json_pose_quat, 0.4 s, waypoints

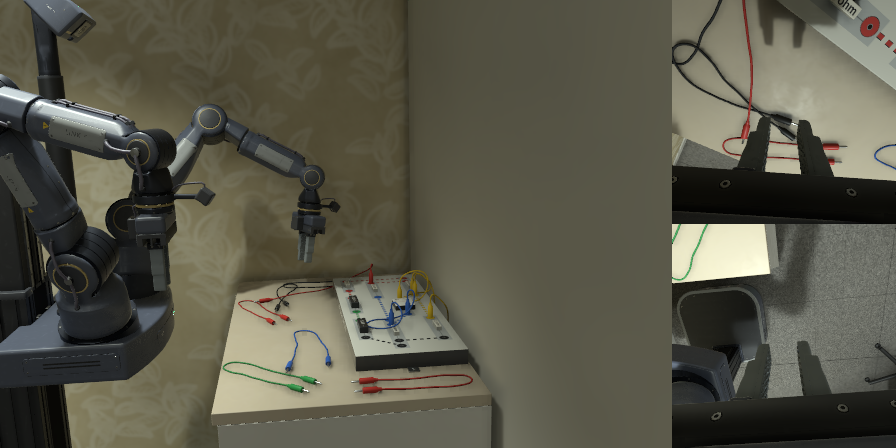R 247 -390 1066, 0 0 -100, 0 -100 0, 25. L 512 260 928, -14 -8 -99, 46 -89 0, 25. Base. Camera 463 -1474 1371, 8 98 -20, 100 -9 -3
{"right": {"position": [0.247, -0.390, 1.066], "rotation": [0.001, 1.000, -0.001, 0.001], "gripper": 0.025}, "left": {"position": [0.512, 0.260, 0.928], "rotation": [0.021, 0.968, 0.238, -0.078], "gripper": 0.025}, "base": [0.000, 0.000, 0.000]}

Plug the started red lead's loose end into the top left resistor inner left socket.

{"left": {"position": [0.425, 0.269, 0.889], "rotation": [0.052, 0.940, 0.172, -0.291]}}
